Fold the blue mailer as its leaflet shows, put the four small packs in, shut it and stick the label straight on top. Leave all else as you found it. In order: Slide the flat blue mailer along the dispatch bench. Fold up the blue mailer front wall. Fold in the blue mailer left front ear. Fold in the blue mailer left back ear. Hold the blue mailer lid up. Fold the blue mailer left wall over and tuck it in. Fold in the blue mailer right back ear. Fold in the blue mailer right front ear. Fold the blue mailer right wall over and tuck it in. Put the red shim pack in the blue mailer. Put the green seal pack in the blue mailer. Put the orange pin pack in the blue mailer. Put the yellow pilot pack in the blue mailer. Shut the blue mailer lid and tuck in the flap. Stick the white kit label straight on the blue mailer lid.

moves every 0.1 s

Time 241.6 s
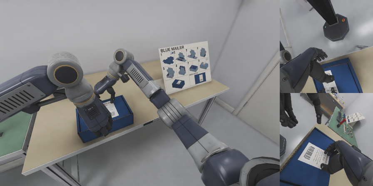C538 R455595354500600500407500463036t514521624i521572625m504573625r488573622l473575610e528580321 L453585315472583548436447555070t515496625i521411626m504411625r488410622l472409608e390548276

R493503510 L473492488494471486500e473512471
R496508504 L471494488494471486500e475510468
R500509501 L472495489494471486500
R502508500 L472496489493471486500
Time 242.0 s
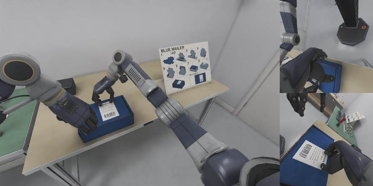C538 R454598356500600500407500463036t514521624i521572625m504572625r488573622l473575610e526578321 L441583310474593527408468523070t515496625i521411626m504411625r488410622l472409608e379554262

R502507500 L472497489493471486500
R502506500t501500500 L471497490493471486500e484515462
R502502500m500500501 L470497491493471487500e486513460
R502497499 L470497491494471487500e489515459
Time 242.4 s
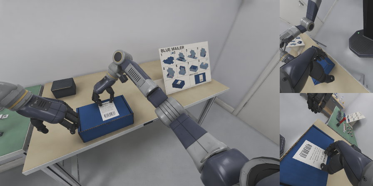C538 R454598357500600500407500463036t515521624i521573625m504573625r488573622l473575610e526578321 L428582305488599508402489482070t515496625i521411626m504411625r488410622l472409608e372561245

R504491495t501500501 L472497490494473487500e493515463
R507487489 L477496490495477489500e495511466
R511489480 L487497493497487494500
R515494472 L497499497499496499500
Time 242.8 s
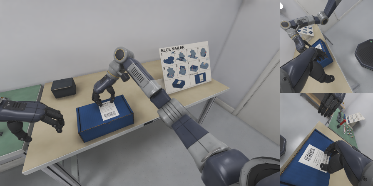C538 R457593350500600500407500463036t516521625i521573625m504573626r488573622l473575610e529580322 L420581301501600500410500456070t515496625i521411626m504411625r488410622l472409608e370566231

R517500470t499500499
R516505471 L502500500
R511509478
R506511487
